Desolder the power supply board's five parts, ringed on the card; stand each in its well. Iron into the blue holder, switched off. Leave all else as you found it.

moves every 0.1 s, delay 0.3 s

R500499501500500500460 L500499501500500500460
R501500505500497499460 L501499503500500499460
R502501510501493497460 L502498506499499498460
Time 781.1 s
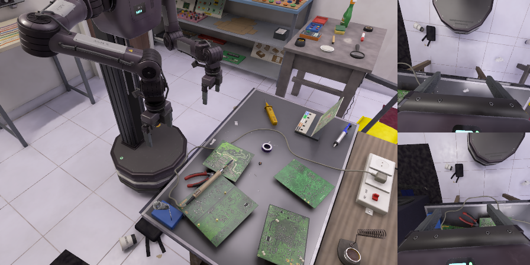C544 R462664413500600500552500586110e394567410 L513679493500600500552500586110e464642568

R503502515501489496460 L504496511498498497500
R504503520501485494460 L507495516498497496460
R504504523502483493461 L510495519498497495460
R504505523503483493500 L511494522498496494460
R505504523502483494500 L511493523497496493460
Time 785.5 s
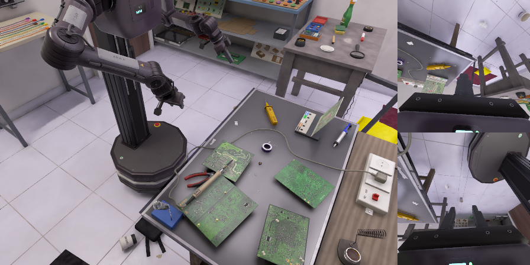C544 R474678475520583552407500537040e404577410 L541663548556582490518500598000e453630623

Re495510499 Le497524488
Re494511499 Le499526488
Re495511499 L500499500e500525489
Re495511500 Le501523490
Re496510500 L499500501e502520492
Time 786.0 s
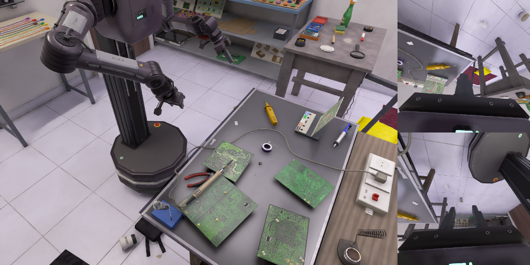C544 R473678475521583552407500537040e402580410 L541662548556582490518500598000e451638620

Re498507500 Le502515493
R500500501
Le502504498
hold
hold
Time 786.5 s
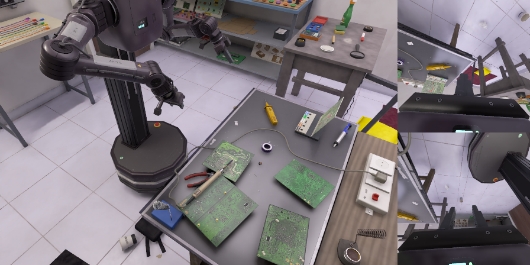C544 R473677475520583552407500537040e399585409 L541662548556582490518500598000e451650615

hold
hold
B502500499
B507499496
B514499492
B522498488
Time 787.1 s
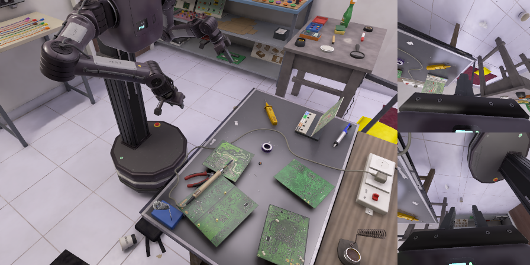C544 R474678475520583552407500537040e399586409 L541662548556582490518500598000e451651614

B529497484
R500500499 B535497481
B541496478
B546495475
B550495472
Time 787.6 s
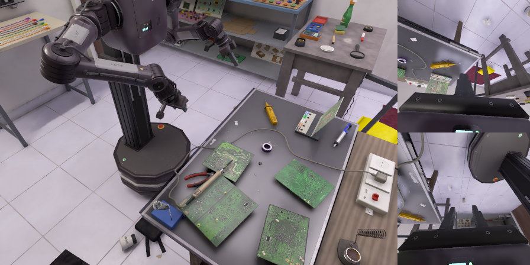C544 R479678468522583551408500540040e402586404 L548663538556582488521500598000e462651607

B553495470
B555494469
B556494469
B556494469
B555494470
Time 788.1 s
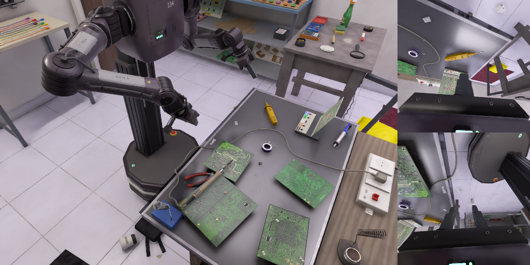C544 R491678445527583548413500549040e409586390 L568663508554582482531500595000e489651586

B554494470
B551494472
B547495474
B542496476
B537497479
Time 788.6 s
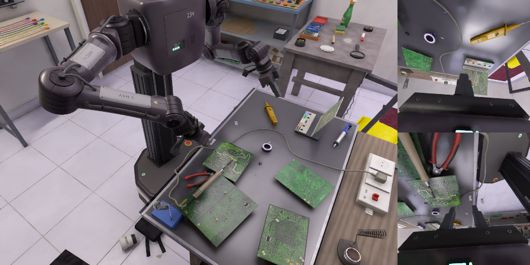C544 R503678416533583545419500559040e414586372 L587663470552582476542500591000e517651557

B530497483
B524498487
B517498491
B510499495
hold
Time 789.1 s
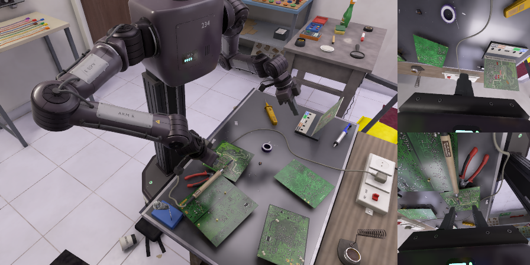C544 R510678395537583542425500566040e417586358 L598663441549582471550500587000e536651534

hold
L509504494499501499500
L520511484
L529516474499502498500
L535519470498503497500
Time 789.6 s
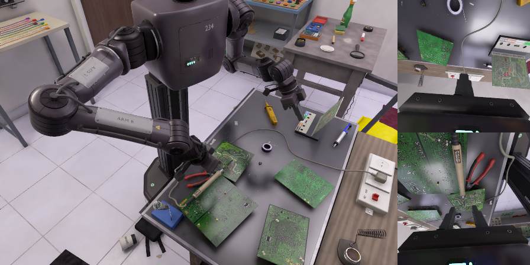C544 R511678390537583541426500567040e418586355 L599662434549582470551500586000e540651529

L537519469498503497500
L537519469498502498500
L537519469497502497500
L537520469497503497500
L537520470498503497500
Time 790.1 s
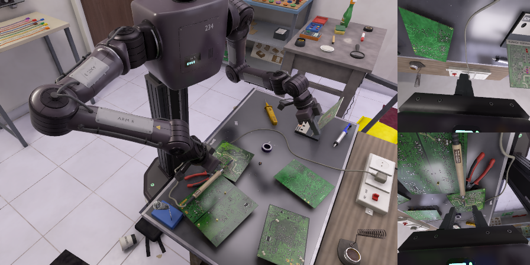C544 R511678390537583541426500567040e418586355 L616672421551580467555500584000e544656513

L538519469498503497500
L538519469498503497500
L537519469497503497500
L537519470497503497500
L536519470498502497500
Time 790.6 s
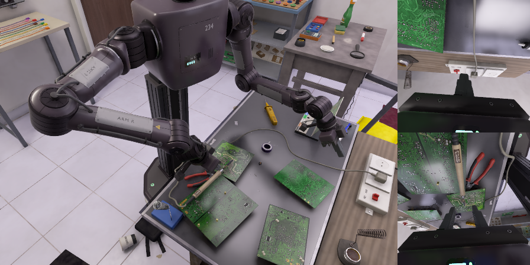C544 R511678390537583541426500567040e418586355 L637683403553576462559500581000e554656495

L533518472498502497500
L529517475498502498500
L522516479
L516515483
L509511488500500499500
